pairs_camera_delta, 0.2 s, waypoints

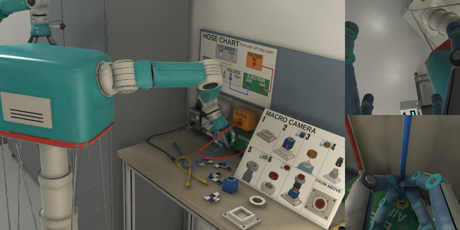R 240 128 1799, 42 90 6, 12 -12 99, 13, tips 0 -12 122, 12 0 122, 0 15 123, -15 0 123. L -531 -252 1698, -2 93 37, 95 14 -29, 126, tips 0 73 123, 73 0 123, 0 -73 123, -73 0 123. Camera 835, 3 -93 -37

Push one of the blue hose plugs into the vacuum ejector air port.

R: position x=+5 y=-2 z=+4 rotation rx=+0.2 ry=-0.3 rz=-0.6 grip=-13 thumb thumb_x=+0 thumb_y=+5 thumb_z=-3 index index_x=-10 index_y=+0 index_z=-5 middle middle_x=+0 middle_y=-13 middle_z=-6 ring ring_x=+13 ring_y=+0 ring_z=-6 | L: position x=+0 y=+0 z=+0
